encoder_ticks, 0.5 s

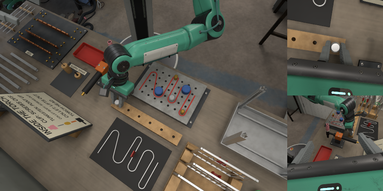R joints 7 58 22 126 -63 82 -49, 429 -307 1130, 24 85 -46, 96 -15 22, 110. L joints 54 7 -63 85 -140 85 29, 643 -82 854, 33 -21 -92, -55 -83 0, 23. Torso joints 632. Camera 878 67 1454, -39 -7 -92, 3 100 -9
2132,2703,2296,3485,1336,2977,1495,110,2664,2128,1333,3014,450,3012,2383,23,632

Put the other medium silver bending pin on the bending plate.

2132,2703,2296,3485,1336,2977,1496,110,2688,2135,1352,3049,473,3055,2399,0,632
